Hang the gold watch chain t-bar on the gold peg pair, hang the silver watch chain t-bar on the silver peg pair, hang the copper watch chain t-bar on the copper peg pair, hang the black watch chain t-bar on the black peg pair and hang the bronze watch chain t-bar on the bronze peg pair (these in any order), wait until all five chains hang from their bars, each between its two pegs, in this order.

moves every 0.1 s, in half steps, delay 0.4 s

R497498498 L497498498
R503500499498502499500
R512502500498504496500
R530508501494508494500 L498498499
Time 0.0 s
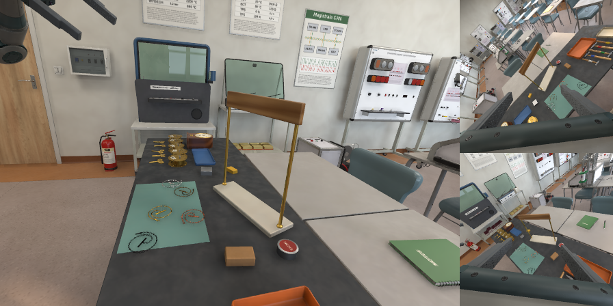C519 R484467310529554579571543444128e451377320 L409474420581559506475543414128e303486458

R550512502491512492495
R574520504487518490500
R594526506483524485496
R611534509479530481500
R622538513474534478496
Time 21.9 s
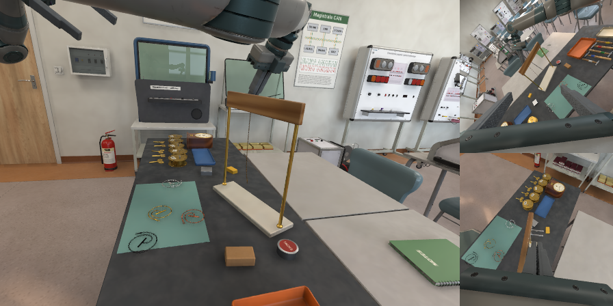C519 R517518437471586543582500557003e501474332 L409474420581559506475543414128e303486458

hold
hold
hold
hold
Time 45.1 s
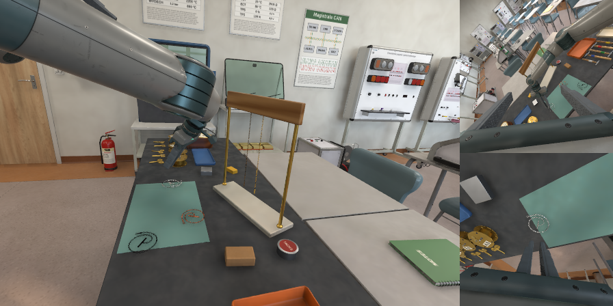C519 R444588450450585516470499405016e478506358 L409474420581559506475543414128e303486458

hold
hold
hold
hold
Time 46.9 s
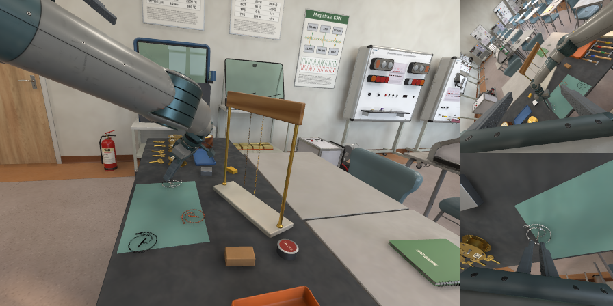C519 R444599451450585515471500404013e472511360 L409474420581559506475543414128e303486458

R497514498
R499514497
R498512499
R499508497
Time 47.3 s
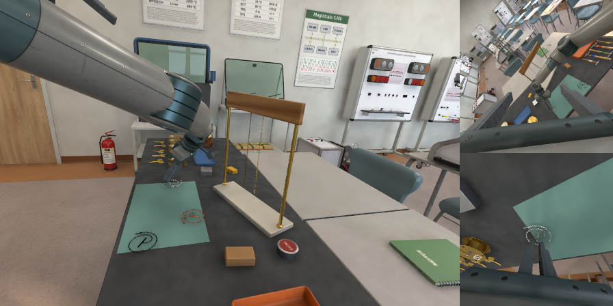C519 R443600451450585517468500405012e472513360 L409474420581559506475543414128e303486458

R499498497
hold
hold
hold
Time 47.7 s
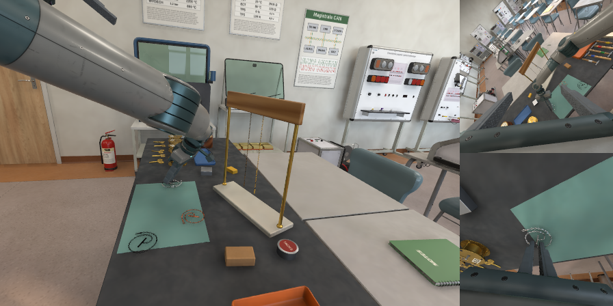C519 R443603451450585518467500406012e471514360 L409474420581559506475543414128e303486458

hold
hold
R499498497500500500488
hold
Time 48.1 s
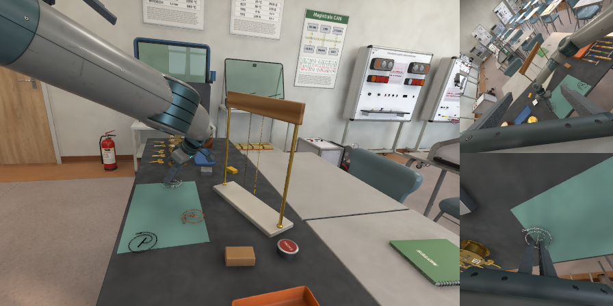C519 R443603451450585518467500406012e471514360 L409474420581559506475543414128e303486458

hold
hold
R497496498
R497492498
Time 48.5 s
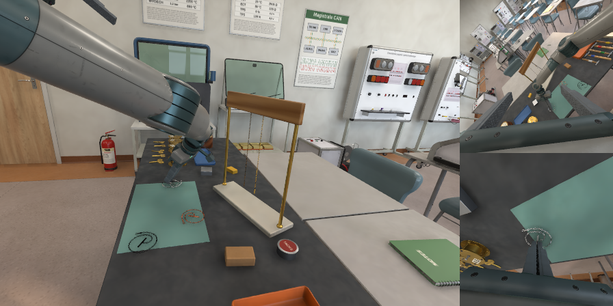C519 R443603451450585518466500406003e471514359 L409474420581559506475543414128e303486458

R497482498
R499472497
R501456498503502499500
R504444498503504499500
R505428499503506499500
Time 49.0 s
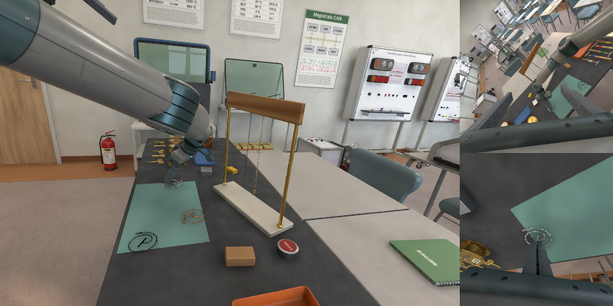C519 R443602451450585518467500406003e471514360 L409474420581559506475543414128e303486458

R507414500504508500500
R507396500505508499500e545446478
R507384500505510499500e547440474
R511368502506512497500e550428469
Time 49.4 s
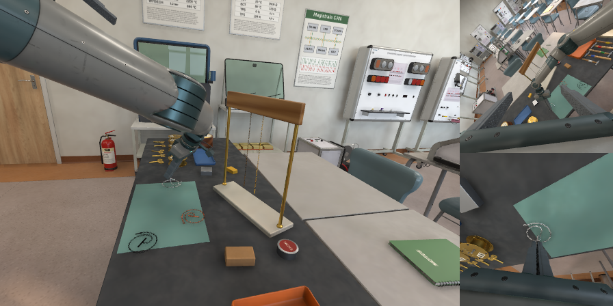C519 R444596451451585519465501406003e474512358 L409474420581559506475543414128e303486458

R512360500508516498500e549426471
R515354502508518498500
R520352502509518496500
R527354504509518496500
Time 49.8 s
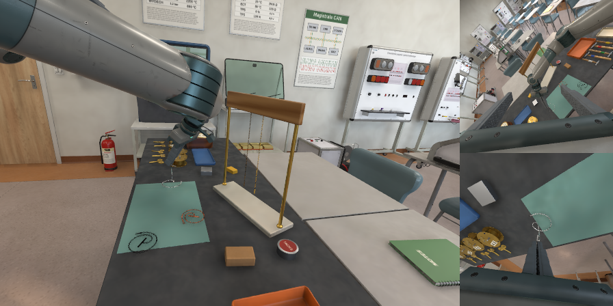C519 R445581452453585524461504408003e482504353 L409474420581559506475543414128e303486458

R534356506509518496500
R544360507510520494500e529426475
R552366510510520494500e524426479
R563370511509520493500
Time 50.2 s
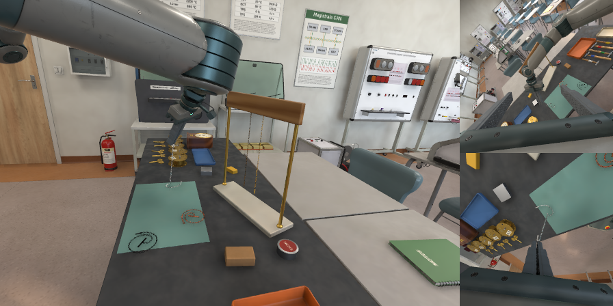C519 R448559452457585532452509412003e490492348 L409474420581559506475543414128e302486458

R571376514509520493500
R581382515509520493500
R591390519509520493500
R600402524509520493500
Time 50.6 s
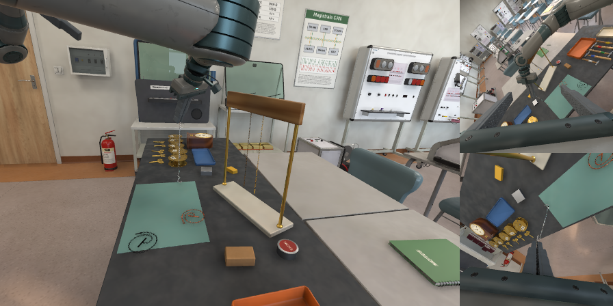C519 R455538454463584541444515418003e495481343 L409474420581559506475543414128e302486458

R607414528510520492500
R612428535508520491500e492464514
R615440537508520491500e490466522
R615454537507520492500
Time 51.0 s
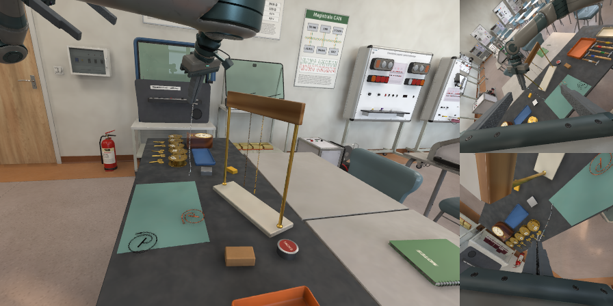C519 R467521456471583548436520426003e497472340 L409474420581559506475543414128e302486458

R614466532506520494500
R608482521505518496500
R603496509502516497500
R594508497501514498500
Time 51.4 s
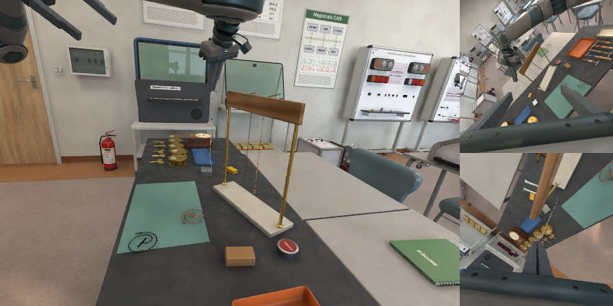C519 R485510462479582553430525433003e497466340 L409474420581559506475543414128e303486458

R584516487497512501500
R570520479496510502500
R558522472495508504500
R544522465497506505500
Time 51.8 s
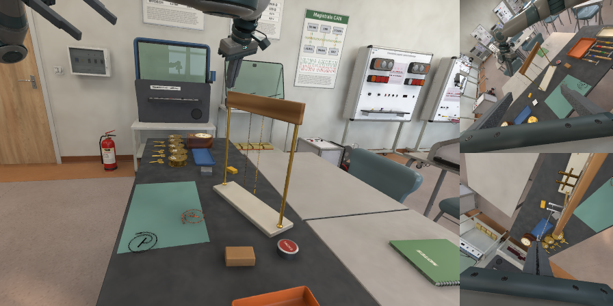C519 R501507465485581556425528440003e496464343 L409474420581559506475543414128e302486458

R532520461497504505500
R523516460496502507500
R515512462
R507508472495500504500
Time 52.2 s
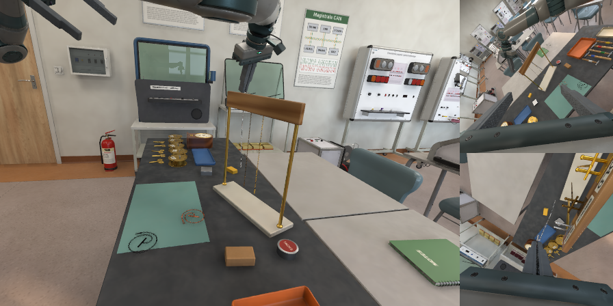C519 R513511462487582556421526444003e496466344 L409474420581559506475543414128e302486458

R502506480
hold
hold
hold
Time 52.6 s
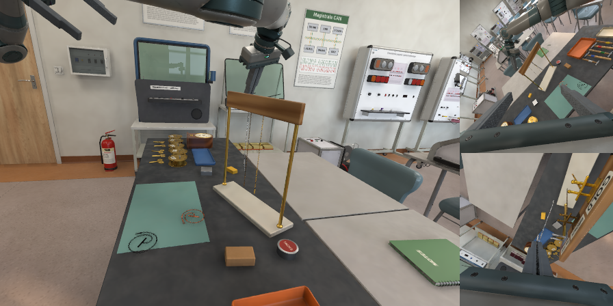C519 R517514457485582554420522444003e497468341 L409474420581559506475543414128e302486458

hold
hold
hold
hold
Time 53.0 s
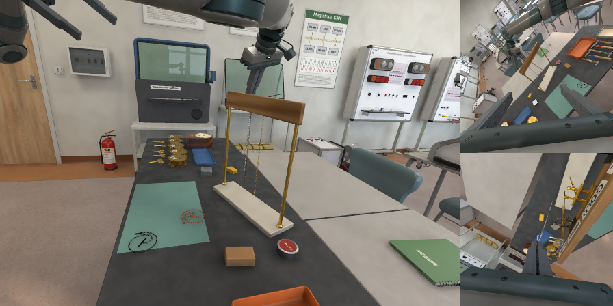C519 R517514455484583553420521444003e498468339 L409474420581559506475543414128e302486458

R494496499
hold
hold
hold
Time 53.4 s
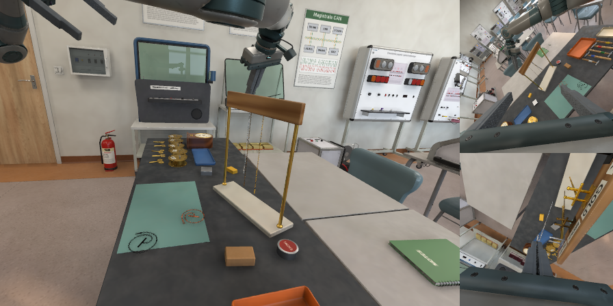C519 R518514455484583553420521444003e498468339 L409474420581559506475543414128e302486458

hold
hold
hold
hold
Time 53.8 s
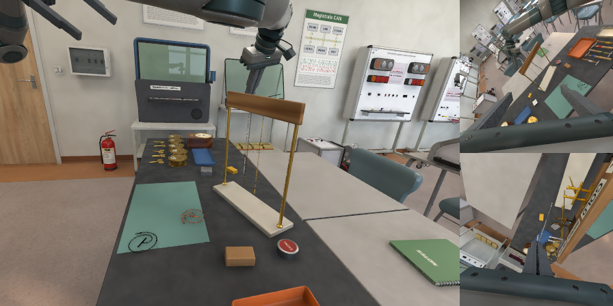C519 R517514455484583553420521444003e498468339 L409474420581559506475543414128e302486458

R496498495499500502500
R491500492497500505500e496496511
R485500489495500509500
R477500484493500512500
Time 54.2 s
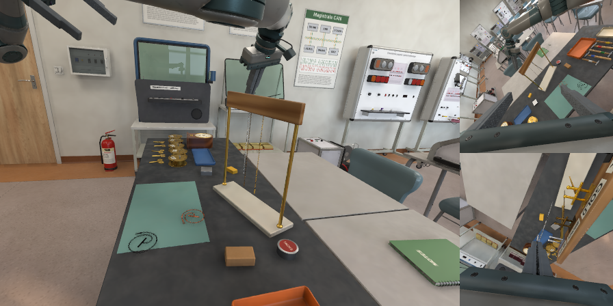C519 R517514455484583553420521444003e498468339 L409474420581559506475543414128e302486458

R472502481489500515500
R467502476488500516500
R467504476487500518500
R469506477488500516500
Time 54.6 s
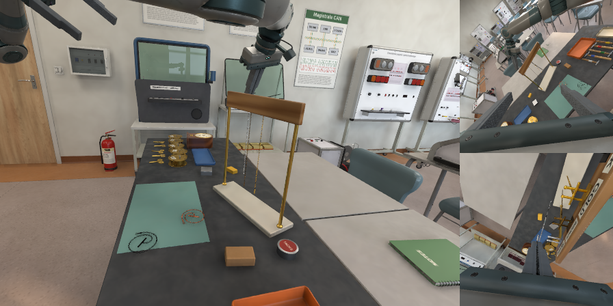C519 R516515454482583552419518444003e498467339 L409474420581559506475543414128e302486458

R473508479489498515500
R477508484
R484506488496500507500
R488504493
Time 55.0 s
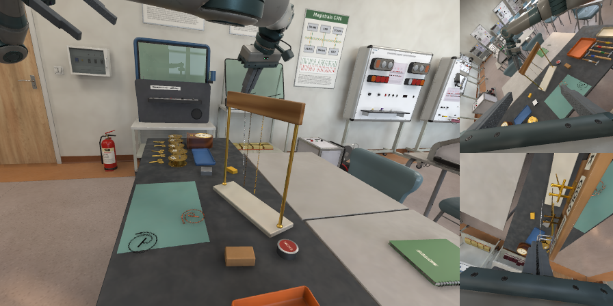C519 R512515451475585547418508443003e498467340 L409474420581559506475543414128e303486458

hold
R495500497499500502500
hold
hold
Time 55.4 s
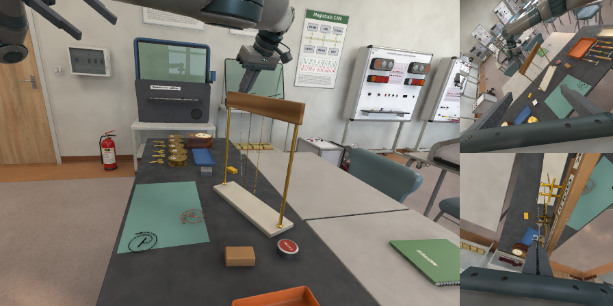C519 R509517449470585544418501443003e497468341 L409474420581559506475543414128e303486458

hold
hold
hold
hold
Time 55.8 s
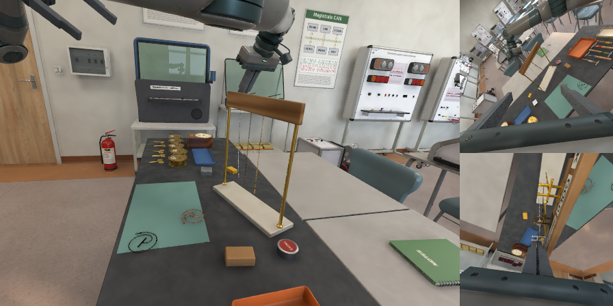C519 R509517449469585543418500443003e497469341 L409474420581559506475543414128e303486458

hold
hold
hold
hold
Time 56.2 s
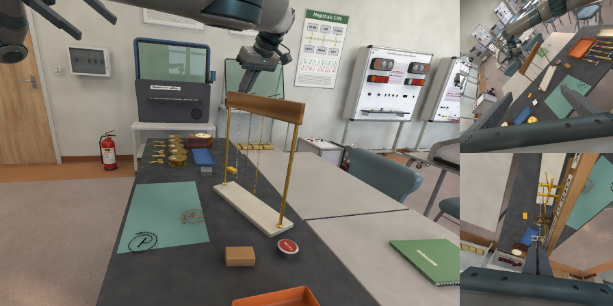C519 R509517449469585543418500443003e497469341 L409474420581559506475543414128e303486458

hold
hold
hold
hold
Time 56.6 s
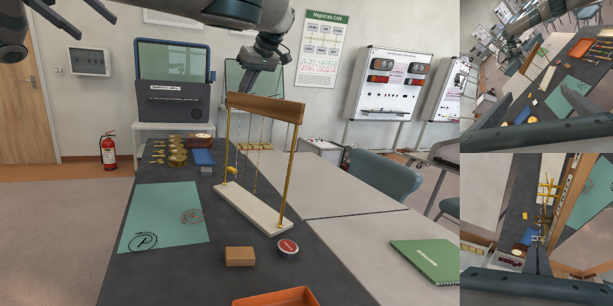C519 R509517449469585543418500443003e497469341 L409474420581559506475543414128e303486458

R497496498500500500514
R497496498500500500507
hold
hold
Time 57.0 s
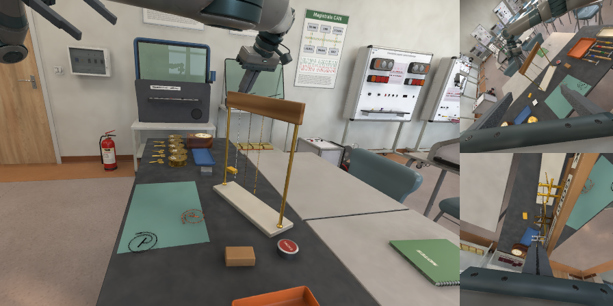C519 R509517449469585543418500443003e497469341 L409474420581559506475543414128e303486458

hold
R497494498
R497488498
R497474498
